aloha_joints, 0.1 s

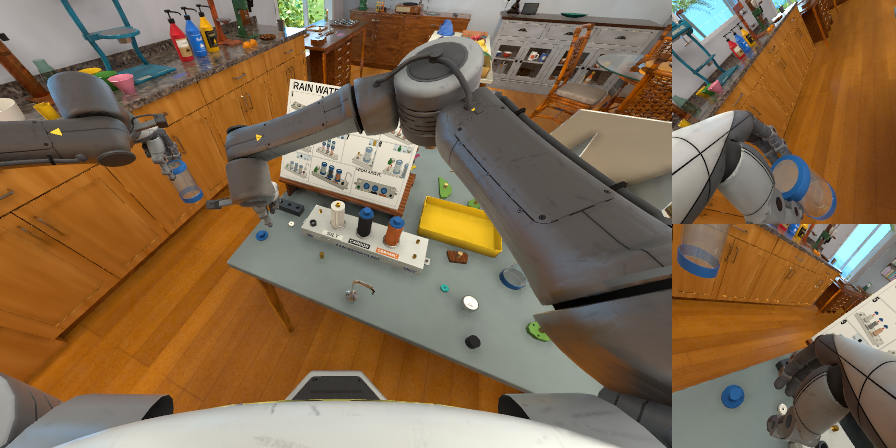R joints 103 11 -94 82 -116 66 -87, 561 195 112, 0 -1 -100, 99 17 -1, 32, tips 15 26 134, 26 74 136, 7 75 135, -11 43 71. L joints 82 90 -90 119 58 -60 80, 638 440 224, 0 0 -100, -94 -34 0, 51, tips 13 -16 134, 26 -84 136, 7 -82 135, -11 -47 60. Torso joints 720. Base. Head 0 50. Camera 133 3 594, 64 0 -77, 0 -100 0
[1.427, 1.577, -1.572, 2.072, 1.014, -1.042, 1.389, 0.49, 0.013, -0.016, 0.134, 0.026, -0.084, 0.136, 0.007, -0.082, 0.135, -0.011, -0.047, 0.060, 1.796, 0.190, -1.648, 1.435, -2.019, 1.153, -1.512, 0.31, 0.015, 0.026, 0.134, 0.026, 0.074, 0.136, 0.007, 0.075, 0.135, -0.011, 0.043, 0.071, 0.720, 0.000, 0.000, 0.000, -0.001, 0.874]

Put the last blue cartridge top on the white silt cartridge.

[1.428, 1.576, -1.571, 2.073, 1.015, -1.043, 1.389, 0.34, 0.010, -0.033, 0.132, 0.025, -0.074, 0.134, 0.007, -0.076, 0.133, -0.011, -0.046, 0.060, 1.769, 0.103, -1.655, 1.325, -2.040, 1.132, -1.523, 0.31, 0.015, 0.026, 0.134, 0.026, 0.074, 0.136, 0.006, 0.075, 0.135, -0.011, 0.043, 0.071, 0.720, 0.000, 0.000, 0.000, -0.001, 0.874]
